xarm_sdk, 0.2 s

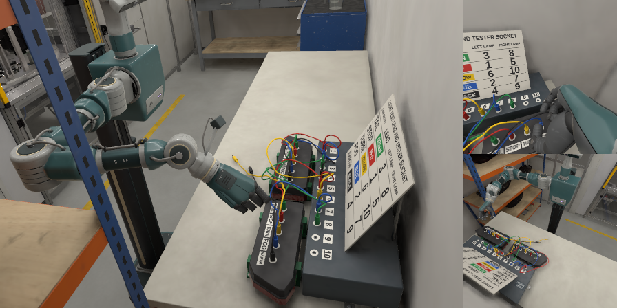R 561 -373 211, 34 47 -82, 83 -56 2, 11, tips 17 28 106, 17 66 108, 7 44 74, -10 40 66, -21 39 60. Base. Camera 731 -1021 788, -28 79 -55, 96 27 -10
arm.set_servo_cartesian([561.1, -372.7, 211.3, 178.5, -35.3, 57.0])
arm.set_gripper_position(99)
arm.move_thumb(17.1, 28.5, 106.1)
arm.move_index(17.4, 65.7, 107.5)
arm.move_middle(6.5, 43.6, 73.7)
arm.move_ring(-9.7, 40.2, 66.0)
arm.move_little(-21.0, 38.9, 59.5)
base.move(0.0, 0.0, 0.0)

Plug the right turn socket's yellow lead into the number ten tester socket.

arm.set_servo_cartesian([534.1, -314.7, 199.8, 178.3, -34.8, 66.1])
arm.set_gripper_position(101)
arm.move_thumb(17.0, 28.4, 106.1)
arm.move_index(17.3, 65.5, 107.4)
arm.move_middle(6.5, 43.7, 73.8)
arm.move_ring(-9.8, 40.3, 65.6)
arm.move_little(-20.8, 38.9, 59.5)
